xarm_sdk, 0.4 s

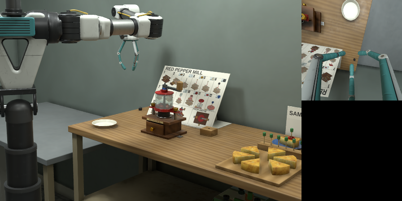R 489 -596 266, 1 0 -100, 99 16 1, 49, tips 0 -31 200, 27 15 200, -27 16 200. Base. Camera -1603 19 566, 92 -32 -21, -33 -94 1
arm.set_servo_cartesian([489.3, -596.2, 265.6, 179.7, 0.0, 99.1])
arm.set_gripper_position(238)
arm.move_thumb(0.0, -30.9, 199.7)
arm.move_index(26.8, 15.2, 199.7)
arm.move_middle(-26.9, 15.5, 199.7)
base.move(0.0, 0.0, 0.0)

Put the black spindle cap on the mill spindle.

arm.set_servo_cartesian([534.5, -633.9, 177.8, 178.5, 1.4, 99.1])
arm.set_gripper_position(198)
arm.move_thumb(0.0, -28.2, 199.5)
arm.move_index(24.4, 13.9, 199.4)
arm.move_middle(-24.1, 14.2, 199.4)
base.move(0.0, -0.1, 0.0)
